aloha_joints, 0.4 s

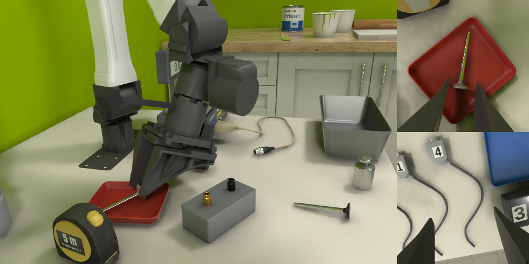R joints 0 29 69 86 88 2, 398 -292 118, -8 3 -100, 2 100 3, 75. L joints 24 -2 136 51 66 72, 194 125 29, -25 -33 -91, -76 64 -3, 34. Camera 415 -267 282, -28 89 -37, 96 29 -4
[0.411, -0.032, 2.381, 0.897, 1.156, 1.254, 0.45, 0.005, 0.514, 1.204, 1.501, 1.543, 0.027, 1.00]

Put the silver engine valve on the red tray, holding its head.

[0.411, -0.138, 2.155, 1.167, 1.156, 1.254, 0.80, 0.005, 0.514, 1.204, 1.501, 1.543, 0.027, 1.00]
